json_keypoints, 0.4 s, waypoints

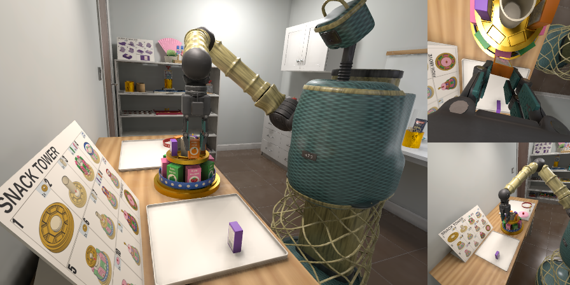R 640 -133 193, 0 1 -100, -91 43 0, 35. Camera 1007 442 400, -58 -76 -29, -80 60 5
{"arm": {"points": [639.7, -134.0, 313.5, 664.5, -144.9, 193.5, 615.1, -121.7, 193.5]}}

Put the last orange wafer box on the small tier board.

{"arm": {"points": [649.2, -194.7, 326.2, 666.8, -214.0, 206.2, 630.6, -175.6, 206.3]}}
